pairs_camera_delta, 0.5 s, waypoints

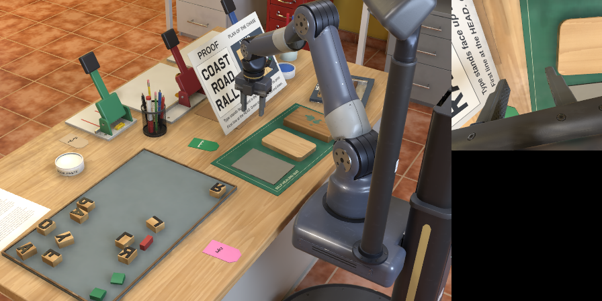R 88 -134 2103, 1 81 58, 88 27 -39, 52. Base. Camera 1189, 0 -82 -57

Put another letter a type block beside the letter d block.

position x=-163 y=+70 z=-88 rotation rx=-0.2 ry=+3.0 rz=+2.7 grip=+3 | base forward=+0 left=+0 turn_left=+0.0
